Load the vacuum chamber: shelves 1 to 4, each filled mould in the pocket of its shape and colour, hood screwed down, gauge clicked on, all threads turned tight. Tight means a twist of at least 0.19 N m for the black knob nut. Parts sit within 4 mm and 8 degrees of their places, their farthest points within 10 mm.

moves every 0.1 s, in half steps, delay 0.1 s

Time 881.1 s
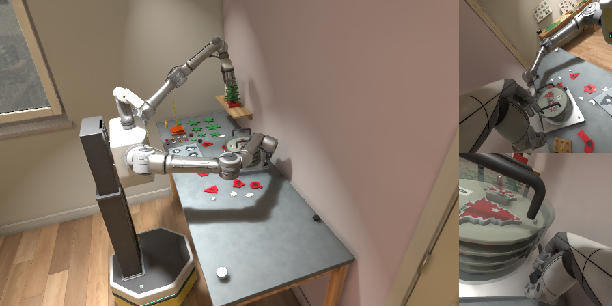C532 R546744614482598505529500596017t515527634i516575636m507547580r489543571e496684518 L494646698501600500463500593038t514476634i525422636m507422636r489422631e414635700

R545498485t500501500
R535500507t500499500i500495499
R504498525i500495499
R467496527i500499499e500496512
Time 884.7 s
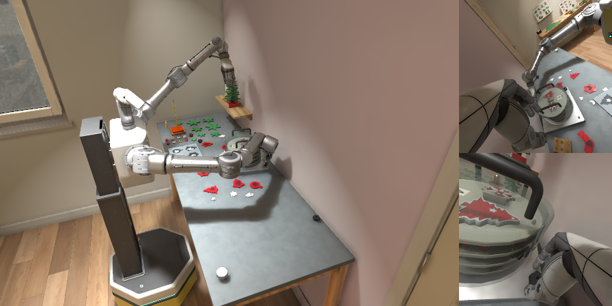C532 R546745615482598506530500596019t514526634i516574636m507547580r489543571e496683520 L494646698501600500463500593038t514476634i525422636m507422636r489422631e415635699

R542498476t500501500
R541500498
R519500519i500495499
R482498528i500498500
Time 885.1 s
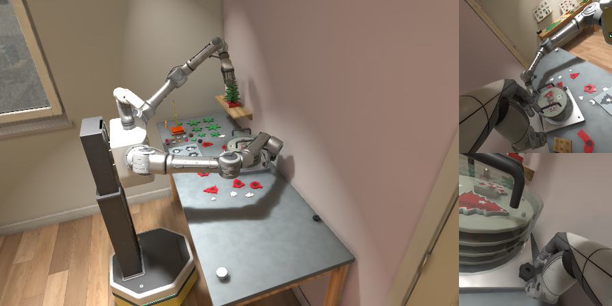C532 R553745613481598506530500596017t515528634i516575636m507547580r489543571e496685522 L495646698501600500463500593038t514476634i525422636m507422636r489422631e415635699

R455496519
R454496497i500501500e501492470
R473498478t501505499
R513498470t501504500
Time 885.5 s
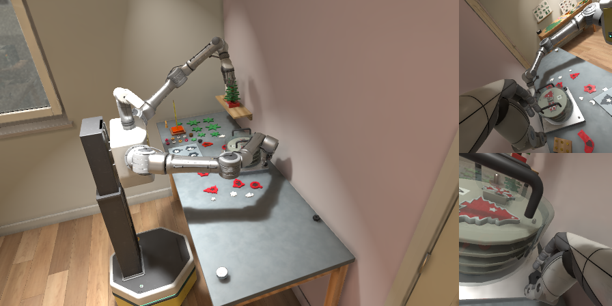C532 R546745614482598506530500595018t515527634i516574636m507547580r489543571e496683518 L494646698501600500463500593038t514476634i525422636m507422636r489422631e415635700

R540500476t500501500
R541500498i500496499
R519500519t500499500i500495499
R482498528
